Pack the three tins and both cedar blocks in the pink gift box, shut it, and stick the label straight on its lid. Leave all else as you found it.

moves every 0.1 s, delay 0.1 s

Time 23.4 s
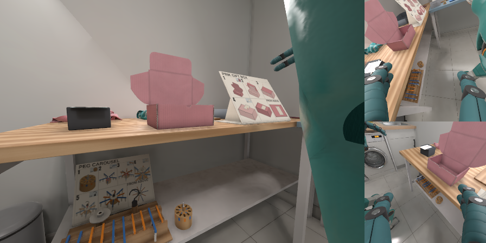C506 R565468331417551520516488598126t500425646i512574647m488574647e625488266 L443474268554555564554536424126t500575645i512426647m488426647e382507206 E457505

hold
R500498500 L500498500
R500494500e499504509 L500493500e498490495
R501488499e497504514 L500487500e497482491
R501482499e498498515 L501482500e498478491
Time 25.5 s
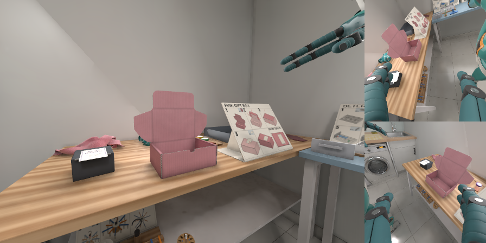C506 R569471327416550520516487598126t500425646i512574647m488574647e626509283 L447477263553554565553538424126t500575645i512426647m488426647e390504186 E457505

R499493502e496493508 L498495502e510487486
R498499502499500499500e496498507 L498502502499500499500e505495491
Re498501503
hold
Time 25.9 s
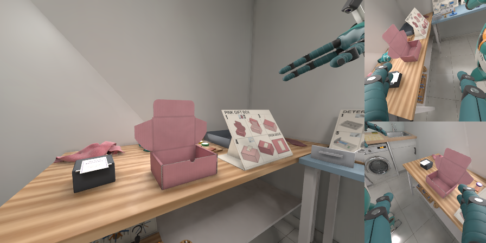C506 R568476327416552519516489598126t500425646i512574647m488574647e624513285 L446483264555555563554535423126t500575645i512426647m488426647e393507182 E457505

hold
hold
L495499496497498502500t500495500i500505500m500505500
L487501492495495504500t500488500i500512500m500512500
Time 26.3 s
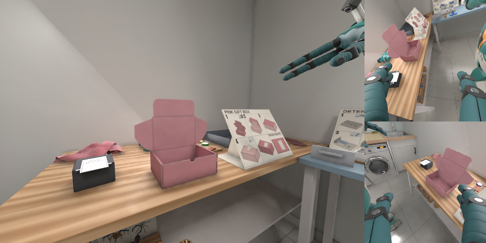C506 R568476327416551520516488598126t500425646i512574647m488574647e624513285 L446482263553556563554535424126t500574646i512427647m488427647e392506181 E457505

L479502488492492506500t500488500i500512500m500512500
L474503484490491509500t500490500i500511500m500511500
L471504483489490510500t500493500i500511500m500511500
L470505484488489510500t500495500i500511500m500511500
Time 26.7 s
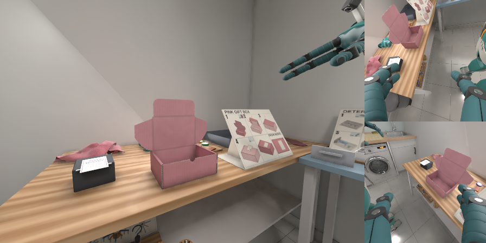C506 R568476327416551520516488598126t500425646i512574647m488574647e624513285 L435484257537570561560531427099t500560646i512443647m488443647e389497174 E457505

L469506485488488510500t500495500i500511500m500511500
L469507486488488510500t500494500i500510500m500510500
L469509487488489510500t500492500i500504500m500504500
L469509489488489510500t500491500i500504500m500504500e498477489
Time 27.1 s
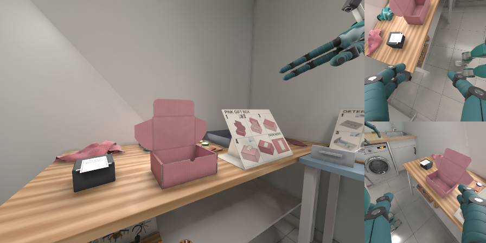C506 R568476327416551520516488598126t500425646i512574647m488574647e624513285 L420488250516585551569528433081t500552646i512455647m488455647e387487168 E457505

L468510490488489511500t500494500i500500499m500500499e498473487
L469510489488489511500t500495500i500508500m500508500e499471488
L469511489488489510500t500500499i500501500m500501500e500475491
L468510488489488510500t500498499e502476491
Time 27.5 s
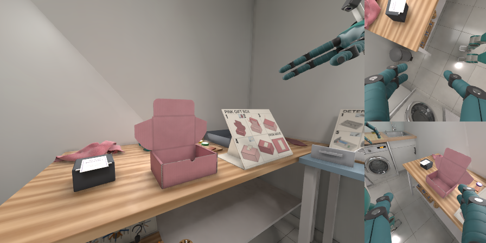C506 R568475327416551520516488598126t500425646i512574647m488574647e624513285 L406493245495593535576527440070t500546646i512459647m488459647e387475163 E457505

L467510484490487508500t500491499i500506499m500506499e503479488
L466510478491485507500t500498500i500499500m500499500e504486485
L468509473493484505500
L471506471496484503500
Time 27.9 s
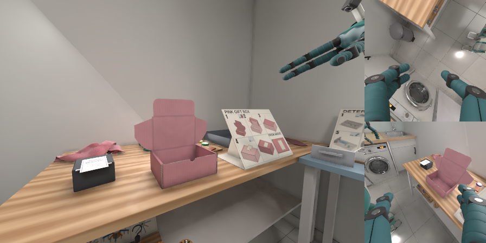C506 R568476327416551520516488598126t500425646i512574647m488574647e625513285 L391498235479596519585527455067t500543645i512459647m488459647e389469156 E457505

L479506475498488501500
L488502483500492501500
L495500491
L498500498500499500500
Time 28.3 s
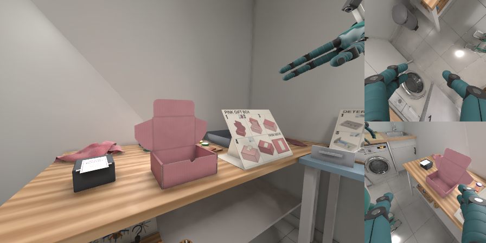C506 R568476327416551520516488598126t500425646i512574647m488574647e624513285 L384499227476596515590528466069t500544645i512457647m488457647e392467148 E457505

hold
L500500500
hold
R500500500
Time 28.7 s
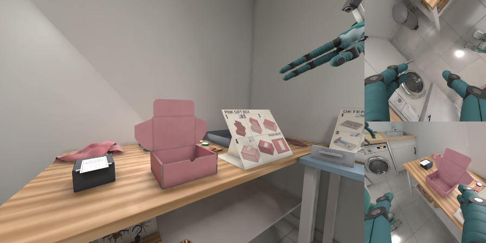C506 R568476327416551520516488598126t500425646i512574647m488574647e625513285 L384499227476596515590527466069t500544645i512457647m488457647e392467148 E457505

R498500501499500500500
R496501502e497501505
R493502503498499501500e495503507
R490502504497498502500e494503509
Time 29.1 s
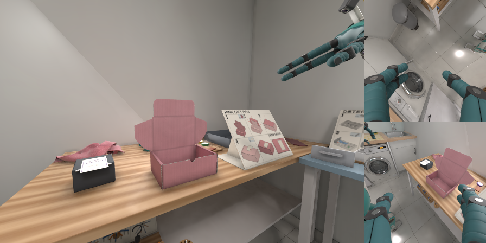C506 R567476328416551518515490598126t500425646i512574647m488574647e623514287 L384499227476596515590527466069t500544645i512457647m488457647e392467148 E457505

R488502505496497502500e493502511
R486502505496497502500e492502512
R484502505495497502500e491504512
R481503506494496502500e489503515
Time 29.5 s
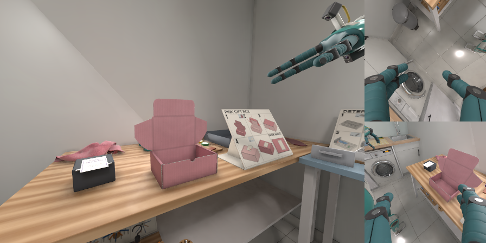C506 R560477330414550511511497599126t500425646i512574647m488574647e620515292 L384499227476596515590528466069t500544645i512457647m488457647e391467148 E457505

R478503507494496502500e487503517
R475502506494496502500e486502518
R473502505493495502500e485501519
R471502505492495501500e483500520
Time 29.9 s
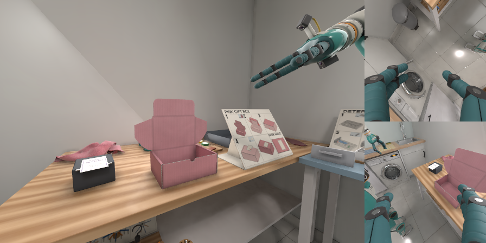C506 R549478332412548499503508600126t500425646i512574647m488574647e614515300 L384499227476596515590528466069t500544645i512457647m488457647e391467148 E457505

R469501505492495500500e482499521
R467500503492494500500e480498522
R464501502492494499500e478498523
R463499500493494498500e477495523
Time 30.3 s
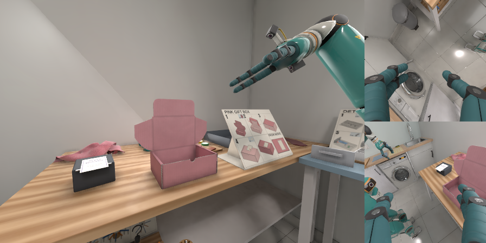C506 R534478333413548485495520598126t500425646i512574647m488574647e605515310 L384499227476596515590527466069t500544645i512457647m488457647e391467148 E457505

R462498498492494497500e477493523
R461498497492494496500e476491523
R460499496493495495500e475490522
R460498494494496494500e475487521
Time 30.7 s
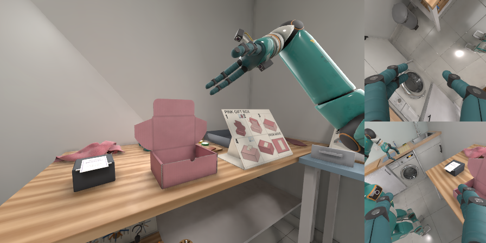C506 R517478331419551472487532594126t500425646i512574647m488574647e594511320 L384499227476596515590528466069t500544645i512457647m488457647e391467148 E457505

R461498492494496493500e475485520
R462498490494496492500e475483519
R463498489495497491500e475481518
R464499489496499490500e476479517
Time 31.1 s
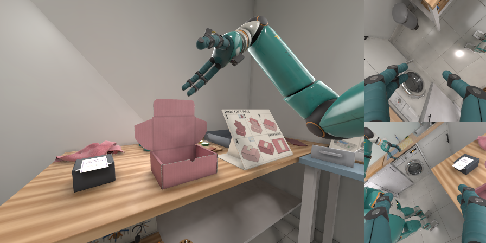C506 R500477326428558462486542590126t500425646i512574647m488574647e582503328 L384499227476596515590528466069t500544645i512457647m488457647e392467148 E457505

R466500489497500490500e477478515
R468500489497500489500e477476513
R470500489498502489500e479473512
R472502491499503489500e481473510
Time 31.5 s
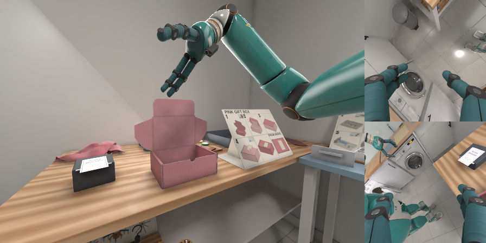C506 R486477321439568460495547588126t500425646i512574647m488574647e572492334 L384499227476596515590528466069t500544645i512457647m488457647e391467148 E457505

R475504492500504488500e482472508
R478502494501506488500e484470506
R480504496502507488500e486470504
R483504499502508489500e488470502
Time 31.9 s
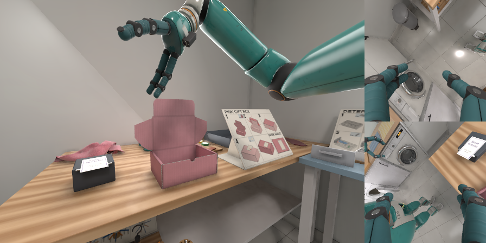C506 R475479318450580466511545589126t500425646i512574647m488574647e564479337 L384499227476596515590527466069t500544645i512457647m488457647e391467148 E457505

R486503501503510490500e490470501
R488504503504511490500e492471500
R491504506504511490500e493471498
R494501509504512491500e495471497
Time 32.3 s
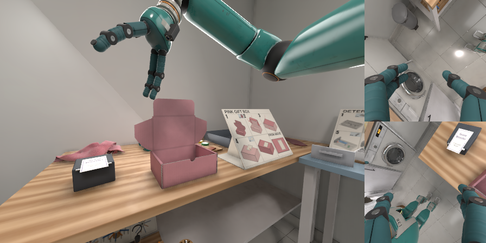C506 R470481320459589478531537588126t500425646i512574647m488574647e560466337 L384499227476596515590528466069t500544645i512457647m488457647e392467148 E457505

R496502511504513492500e497473496
R498502513504514493500e499474495
R500498514505514494500e501474494
R502500516504514494500e501476494
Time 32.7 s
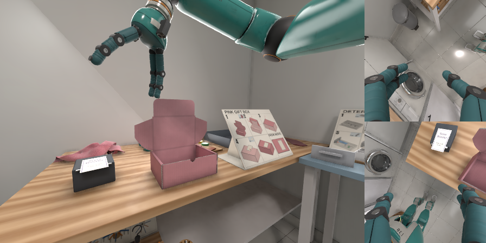C506 R469481326466594491553526581126t500425646i512574647m488574647e559454335 L384499227476596515590528466069t500544645i512457647m488457647e392467148 E457505

R503498517504514495500e503477493
R505496518505514496500e503479493
R507496518505513497500e504482493
R508498517504513497500e504483493
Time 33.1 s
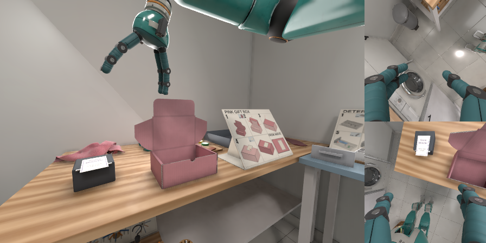C506 R472480334472596504570517569126t500425646i512574647m488574647e560445332 L384499227476596515590527466069t500544645i512457647m488457647e391467148 E457505

R508494517504513498500e505482492
R509496517503512498500e505485493
R509495517503512499500e505486493
R510495515503511499500e504488494
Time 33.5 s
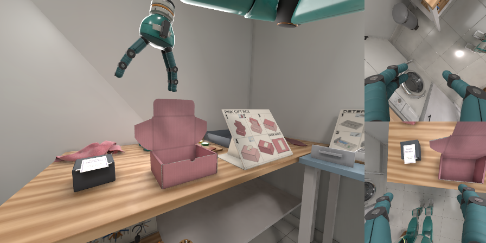C506 R475478342476596514583512555126t500425646i512574647m488574647e563438329 L384499227476596515590527466069t500544645i512457647m488457647e391467148 E457505

R510494514503510500500e506489494
R509497513503509500500e505492496
R508496512502508500500e504492496
R508496510502507499500e503493496
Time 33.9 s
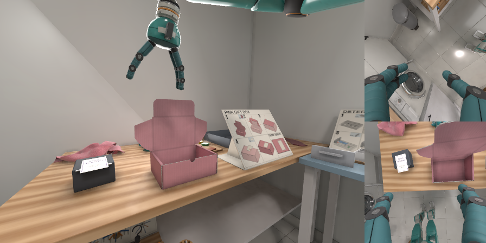C506 R479477348479596521590510543126t500425646i512574647m488574647e565435327 L384500227476596515590528466069t500544645i512457647m488457647e392467148 E457505

R507496509502507500500e503494496 Le500500500
R506498507501506500500e502496497
R505499506501504500500e503498498
R504497504501503500500e503498498
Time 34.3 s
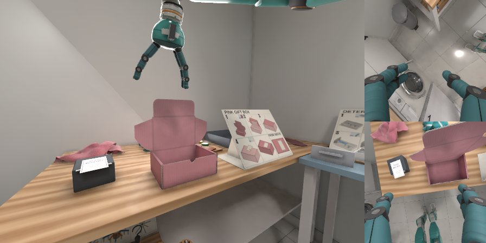C506 R482475352481595524593510535126t500425646i512574647m488574647e566432325 L384499227477596515590527466069t500544645i512457647m488457647e391467148 E457505

R503497502e503496497
Re500498499
hold
hold
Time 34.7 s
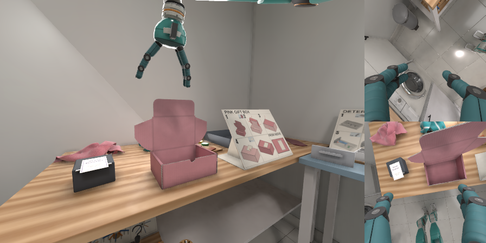C506 R483474352481595525594510534126t500425646i512574647m488574647e567432325 L384499227476596515590528466069t500544645i512457647m488457647e392467148 E457505

hold
hold
hold
B500498500
B501495501
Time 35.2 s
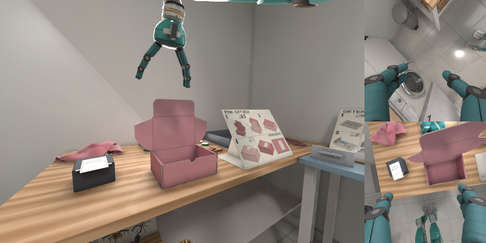C506 R483474352481595525594509534126t500425646i512574647m488574647e567432325 L384499227476596515590527466069t500544645i512457647m488457647e392467148 E457505

B502492502
B502490502
B503488502
B503485502
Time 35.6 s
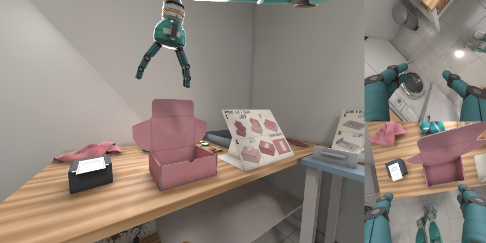C506 R483475352481595525594509534126t500425646i512574647m488574647e567432325 L384499227476596515590528466069t500544645i512457647m488457647e392467148 E457505

B504483503
B504481504
B504478504
B505476504
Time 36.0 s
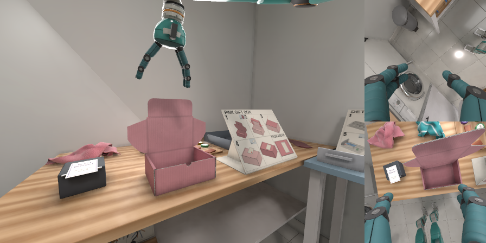C506 R483475352481595525594509534126t500425646i512574647m488574647e567432325 L384499227476596515590527466069t500544645i512457647m488457647e392467148 E457505

R501500501 B506474505
B506472505
B506471505
B507469506
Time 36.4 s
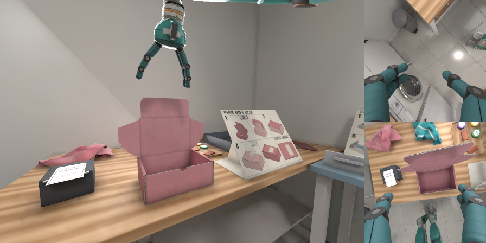C506 R483475352481595525594509534126t500425646i512574647m488574647e567432325 L384499227476596515590527466069t500544645i512457647m488457647e392467148 E457505

B507467506
B507466506
B507465506
B508464507
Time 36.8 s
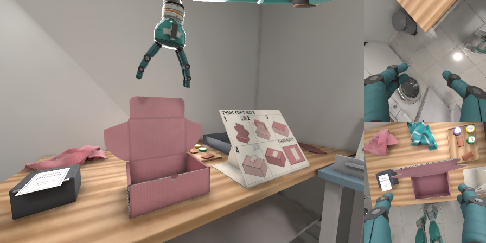C506 R483475352481595525594509534126t500425646i512574647m488574647e567432325 L384499227476596515590528466069t500544645i512457647m488457647e392467148 E457505

B508462507
B508462507
B508461507
B509461507
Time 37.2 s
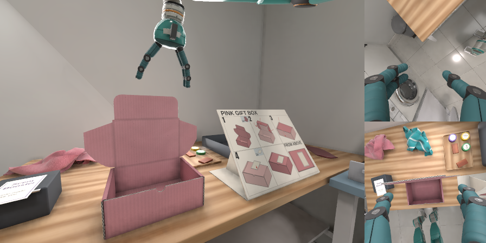C506 R483475352481595525594509534126t500425646i512574647m488574647e567432325 L384499227476596515590528466069t500544645i512457647m488457647e392467148 E457505

B509461507
B508461507
B508461507
B509461507
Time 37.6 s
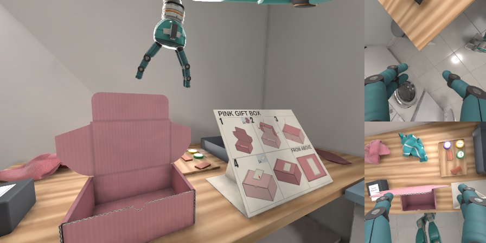C506 R483475352481595525594509534126t500425646i512574647m488574647e567432325 L384499227476596515590528466069t500544645i512457647m488457647e392467148 E457505

B509461507
B508462507
B508463507
B508464507
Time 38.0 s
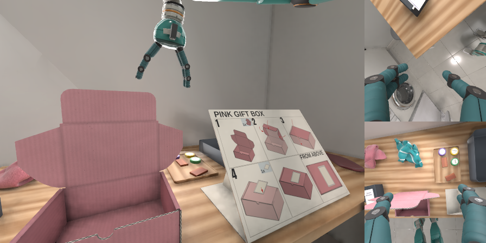C506 R483475352481595525594509534126t500425646i512574647m488574647e567432325 L384499227476596515590528466069t500544645i512457647m488457647e392467148 E457505

B507465506
B507466506
B507467506
B507469506
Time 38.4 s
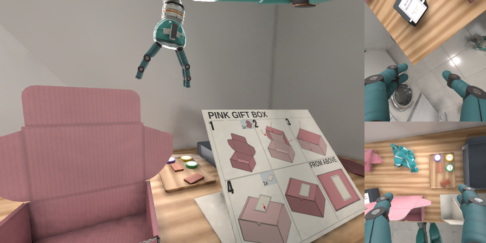C506 R483475352481595525594509534126t500425646i512574647m488574647e567432325 L384499227476596515590528466069t500544645i512457647m488457647e391467148 E457505

B506471505
B506473505
B505475505
B505476504
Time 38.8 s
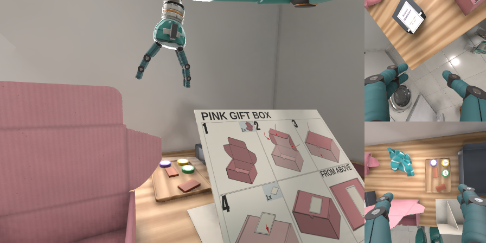C506 R483475352481595525594509534126t500425646i512574647m488574647e567432325 L384499227476596515590528466069t500544645i512457647m488457647e392467148 E457505

B505478504
B504481504
B503483503
B503486502
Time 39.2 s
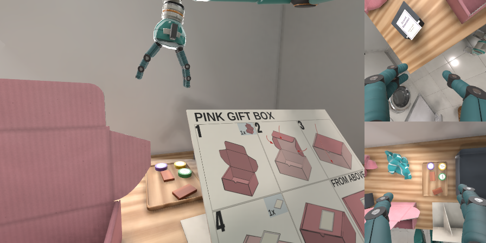C506 R483475352481595525594509534126t500425646i512574647m488574647e567432325 L384499227476596515590528466069t500544645i512457647m488457647e392467148 E457505

B503488502
B502491502
B501493501
B501496501
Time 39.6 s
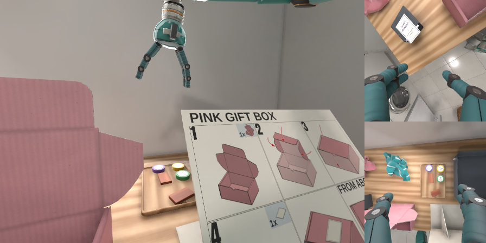C506 R483475352481595525594509534126t500425646i512574647m488574647e567432324 L384499227476596515590527466069t500544645i512457647m488457647e392467148 E457505

hold
hold
hold
hold
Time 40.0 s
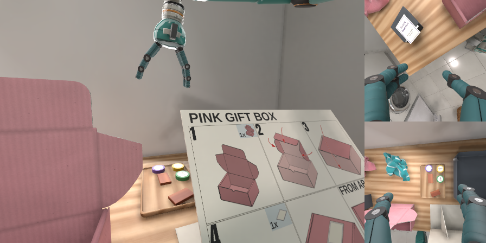C506 R483475352481595525594509534126t500425646i512574647m488574647e567432325 L384499227476596515590527466069t500544645i512457647m488457647e392467148 E457505

hold
R499510504t500507500i500493500m500493500
R497521508500501500500t500512500i500488500m500488500
R495533512501501501500t500511500i500489500m500489500
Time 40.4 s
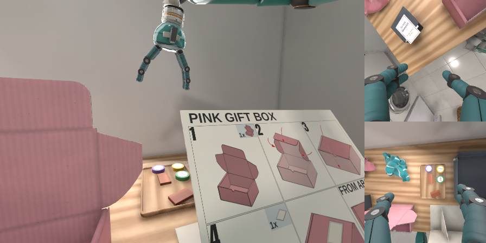C506 R482479354482595525594509534117t500432646i512566647m488566647e566433326 L384499227476596515590528466069t500544645i512457647m488457647e392467148 E457505

R493541516501502501500t500509499i500490499m500490499
R493547519501502501500t500507500i500489500m500489500
R493549519501502501500t500506500i500489500m500489500e491513508
R493550519501502501500t500506500i500488500m500488500
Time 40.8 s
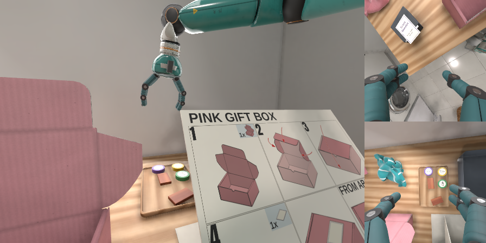C506 R479499362481594527594510531093t500442646i512553647m488553647e563439329 L384499227476596515590528466069t500544645i512457647m488457647e392467148 E457505

R492549519501502501500t500507500i500490500m500490500
R492549519t500507500i500496500m500496500
R493549519500502500500t500508500i500497500m500497500
R493549519499502500500t500499500i500497500m500497500
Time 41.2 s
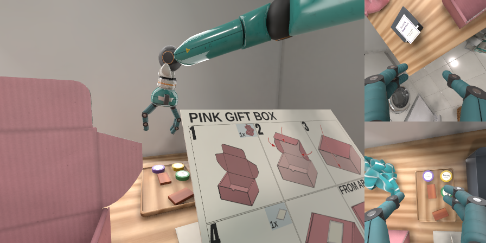C506 R475521370482594528595510529077t500451646i512545647m488545647e556448333 L384499227476596515590528466069t500544645i512457647m488457647e392467148 E457505

R492549519498502499500t500510500i500487499m500487499e476522507
R493547519497502498500t500504500i500499500m500499500
R493542517497502498500
R495533513497501498500
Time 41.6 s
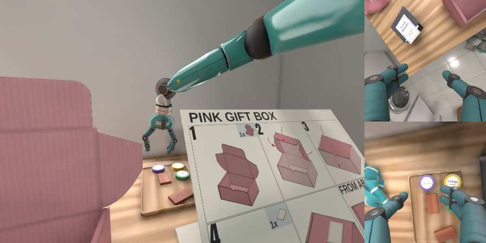C506 R472541378485596523596509525067t500456646i512540647m488540647e545459336 L384499227476596515590528466069t500544645i512457647m488457647e392467148 E457505

R496521509i500503500m500503500
R498509504500500499500
hold
hold
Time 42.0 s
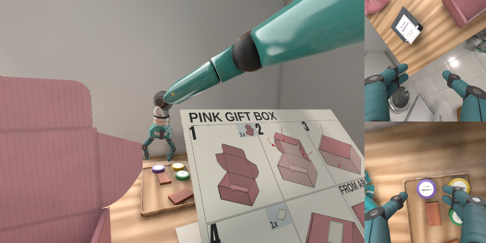C506 R471547381487597522597507525070t500455646i512543647m488543647e541463336 L384499227476596515590528466069t500544645i512457647m488457647e392467148 E457505

R500503502498501498500
R499507504495501496500
R497509505493500494500
R497511505492500494500
